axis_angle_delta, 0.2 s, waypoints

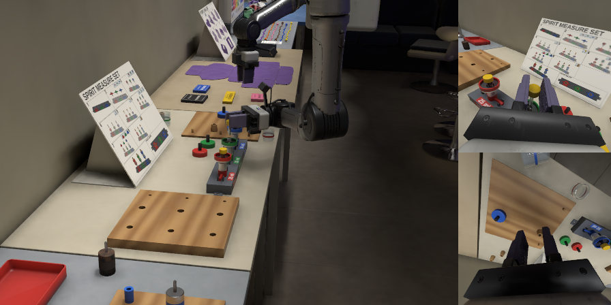R 297 -379 188, 0 0 -100, -58 81 0, 28. L 291 -3 155, 86 50 0, 50 -86 0, 20. Base. Camera 57 1659 701, 13 -92 -36, -99 -15 2

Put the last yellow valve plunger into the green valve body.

right position: 0.0 0.0 0.0
left position: 0.0 0.0 -2.4; rotation: -0.24 0.92 0.32 0.3; gripper: 0.0
base: 0.0 0.0 0.0
